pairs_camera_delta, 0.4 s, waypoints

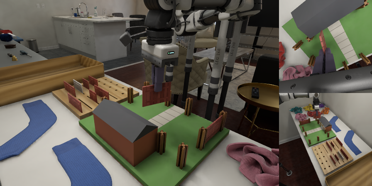R 49 -18 499, 0 90 44, -41 -40 82, 3. Base. Camera 406, 0 -90 -43

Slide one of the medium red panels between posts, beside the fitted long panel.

position x=+83 y=+47 z=-51 rotation rx=-0.2 ry=-15.6 rz=-7.7 grip=-3
